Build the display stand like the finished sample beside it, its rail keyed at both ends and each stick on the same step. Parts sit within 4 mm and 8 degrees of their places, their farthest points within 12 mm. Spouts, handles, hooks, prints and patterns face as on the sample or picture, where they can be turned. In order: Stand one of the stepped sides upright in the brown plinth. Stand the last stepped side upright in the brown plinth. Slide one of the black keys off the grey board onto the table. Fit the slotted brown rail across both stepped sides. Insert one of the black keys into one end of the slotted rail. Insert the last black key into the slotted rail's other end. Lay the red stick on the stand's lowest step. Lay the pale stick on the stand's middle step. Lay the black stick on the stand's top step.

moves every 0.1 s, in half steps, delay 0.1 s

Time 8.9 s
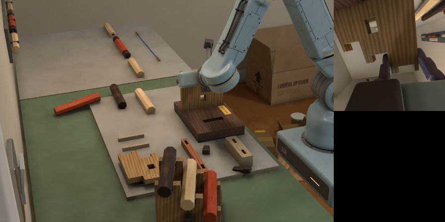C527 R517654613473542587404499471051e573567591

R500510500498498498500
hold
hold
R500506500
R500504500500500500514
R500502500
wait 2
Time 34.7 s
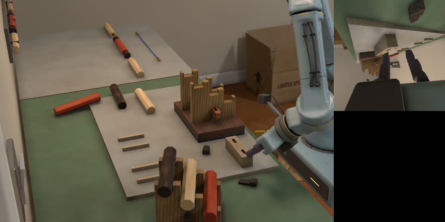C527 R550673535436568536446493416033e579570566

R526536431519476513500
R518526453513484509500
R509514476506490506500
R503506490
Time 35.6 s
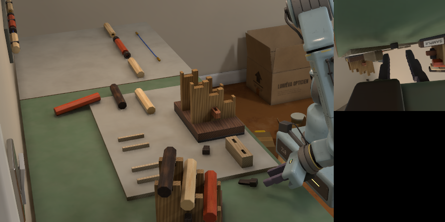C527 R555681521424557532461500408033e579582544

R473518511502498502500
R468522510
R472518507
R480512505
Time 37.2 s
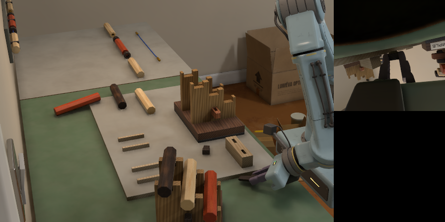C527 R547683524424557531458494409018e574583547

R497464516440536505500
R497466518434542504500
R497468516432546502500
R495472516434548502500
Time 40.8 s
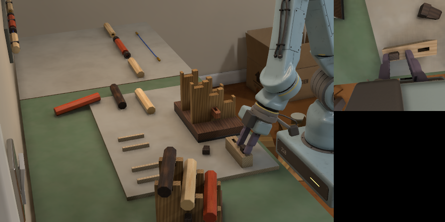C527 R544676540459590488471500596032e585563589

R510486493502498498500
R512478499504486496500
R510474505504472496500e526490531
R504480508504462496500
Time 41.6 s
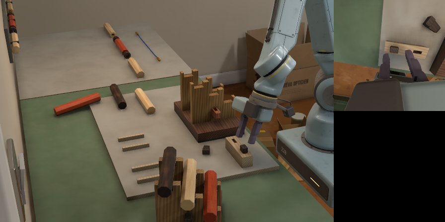C527 R547669541471594479437498578032e590561598

R496496508502446496500e436526580
R496496508500444496500e423540592
R495496510498438496500
R497496512494430498500
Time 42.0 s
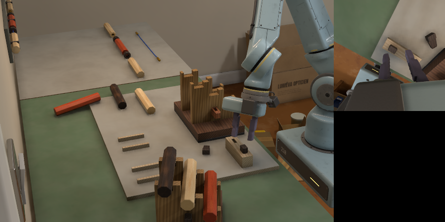C527 R546668543485594471411500546032e578566614

R495496512492424498494
R497496512488422501500
R497496512486428503500
R499496510488448503500
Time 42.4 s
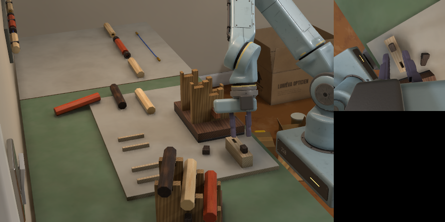C527 R545667546505592461400502491026e559584636

R500498504492468502500
R500500502
hold
R500500500500500500500
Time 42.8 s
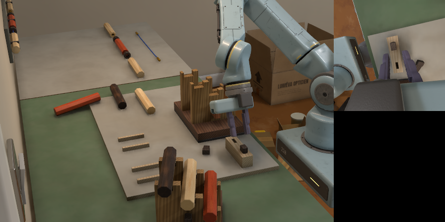C527 R545667547512590458404500471026e552595644

hold
hold
R502504496500502500500
R504510494
R503522490500504500500
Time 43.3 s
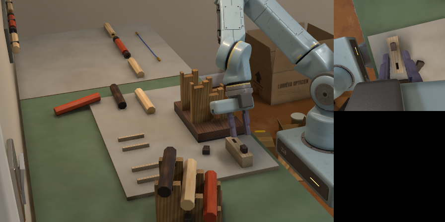C527 R545667546512590458404500472026e552594644

R503530486
R503530484500502500500
R499526486
R499520490
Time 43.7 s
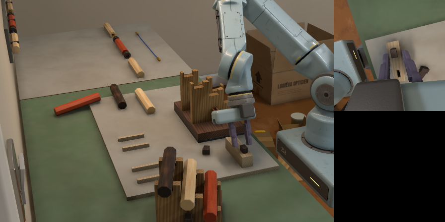C527 R546673543512590458404500474026e549594640

R500512494500500500473
hold
hold
hold
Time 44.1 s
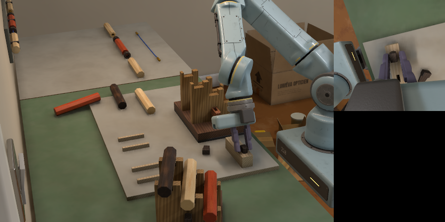C527 R546676542511590458404500474015e547594637

hold
hold
R502498502
R502492502
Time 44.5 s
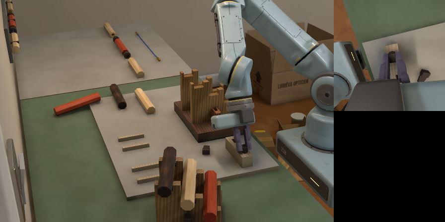C527 R545676542511590458404500474012e547594637

R502482502502502498500e504502508
R502470502502506498500e511494509
R500458506504512496500
R497456514512526491500
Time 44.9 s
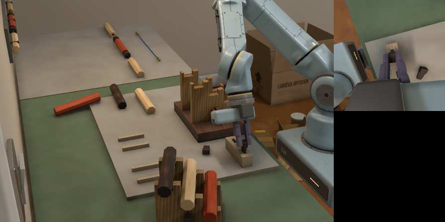C527 R545671543511590458403501477013e549594638

R493462520517540485500
R487468527521554483500
R484474533525566483500
R486478533527570485500
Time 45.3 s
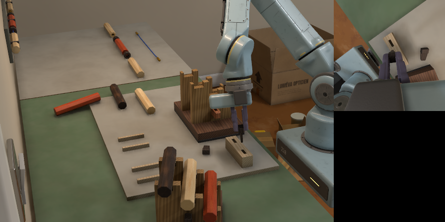C527 R543663548508594468401512512012e558585637

R486480533525572487500
R484480533523574489500e560452457
R484482535524574491500e558458453
R486486535524572495500e557458445
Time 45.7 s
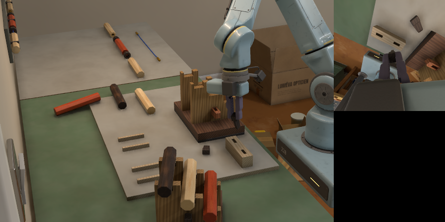C527 R540658555503598483424514564012e572572629

R486486533524574499500e557460441
R486488533522574501500e551468439
R484490533520574503500e543476444
R484492535518576507500e537480448
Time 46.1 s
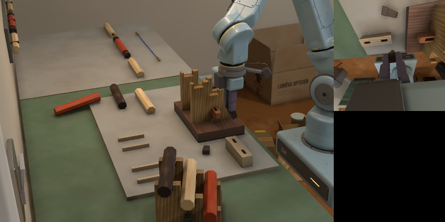C527 R537656563499600499471501596012e584564617

R486494535519574511500e528486454
R486496535519572513500e516492465
R484498533517574515500e507496474
R484500533515574519500e501498480
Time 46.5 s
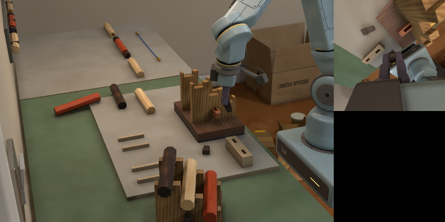C527 R533654570494599515528487595012e590561607

R486502535515572523500e497500484
R486504535515574525500
R486504533513570525500
R486504531511566527500
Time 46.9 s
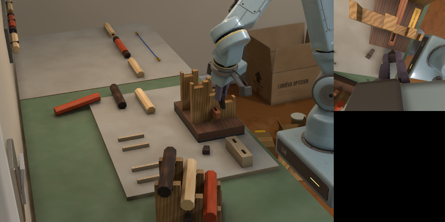C527 R530655578490595531576487564012e590561603

R489504527509556526500
R493504518507540520500
R495502512505524512500
R496500506502512506500
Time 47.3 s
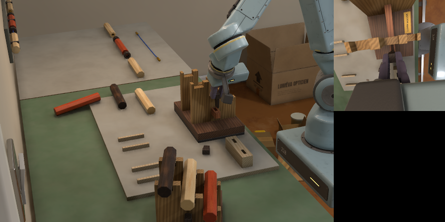C527 R528656583488590541595498532012e587562601

hold
hold
hold
R500504502
R500506506500502500500
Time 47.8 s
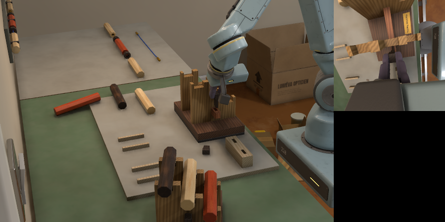C527 R528656583487590542596500529012e587562601

R500510508
R500514508
R498514506
R498510502
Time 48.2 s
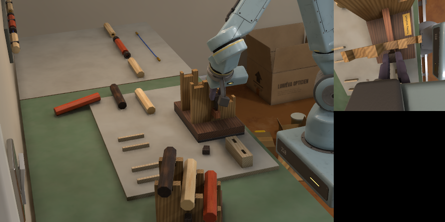C527 R528658585488590542596500528012e586562602

R500506500
hold
hold
R500508502498502500500
R500514502
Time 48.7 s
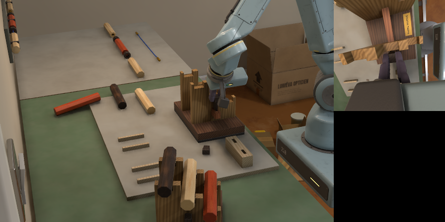C527 R527659585488590542596500528012e585562602

R500524502
R500532502e469512512
R500536502500500498500e465514512
R500536502
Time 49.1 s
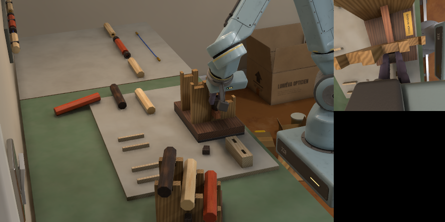C527 R527662585488590542596500528012e582563603

R500528502
R500522502
R500516502
hold
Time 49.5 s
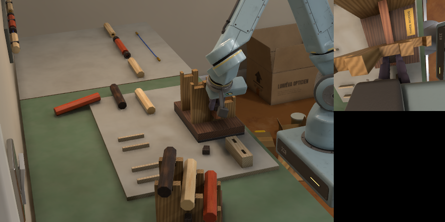C527 R527666585488590542596500527012e578565604

hold
R500510502
R500504500500500500514
hold
R500502500
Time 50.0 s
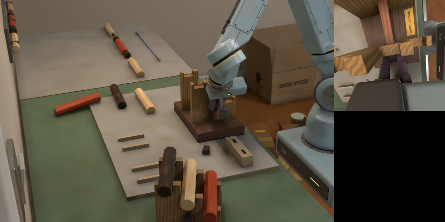C527 R527666585488590543596499528019e578565603

hold
R500500500
R496494496
R491488490
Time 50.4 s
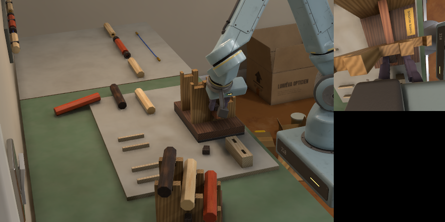C527 R527666585488590543596499527027e578565603

R493480478500502500500
R496478466500506500500
R491490448500514500500
R482508433498522500506
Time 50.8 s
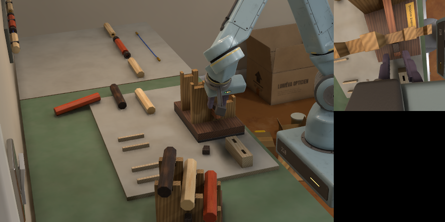C527 R526662579490590543597500524027e578565602

R472530417498528500500
R469544412498532500500e400558461
R467550414498532500500
R474544427500528500500
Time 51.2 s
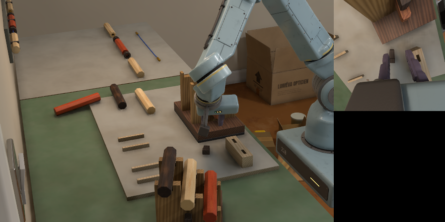C527 R520669561499590543600500502033e561574595

R481532447500520500500
R486520465500512500500
R495508486
hold
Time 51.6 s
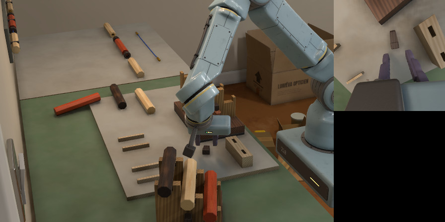C527 R516675551505590543599500489033e550583587

hold
hold
R498504502500502500500
R498510506
R501522512
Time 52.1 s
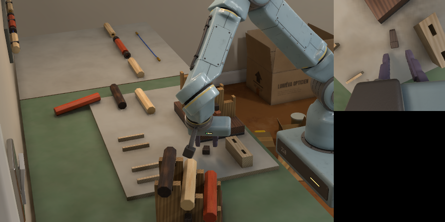C527 R516675551505590543599500488033e549584586

R505530516
R505532516500502500500
R505528514e487512511
R505520510
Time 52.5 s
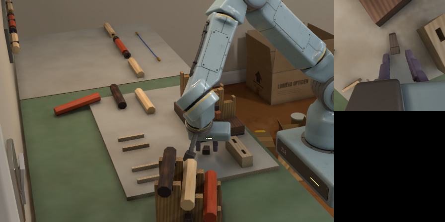C527 R517681554506590543599500487033e547585587

R504510506500500498467
hold
R500502500
hold
